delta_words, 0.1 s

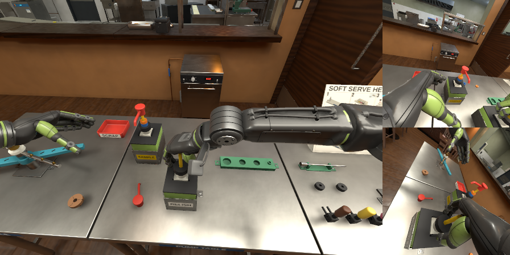R -29 411 274, 0 100 0, -89 0 46, 49, tips 15 14 124, 24 79 125, 6 79 125, -10 40 66, -21 39 59. L -303 322 321, 76 64 11, 15 0 -99, 96, tips 15 12 123, 21 -106 124, 4 -106 125, -13 -107 122, -28 -104 102. Base. Head 11 43. Camera 1438, 0 68 73, 100 0 0

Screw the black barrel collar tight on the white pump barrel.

R left 1 down 1 away 1 ccw 16 tipleft 1t500500500i500501500m500500500r500500500l500500500 L right 0 B500500500
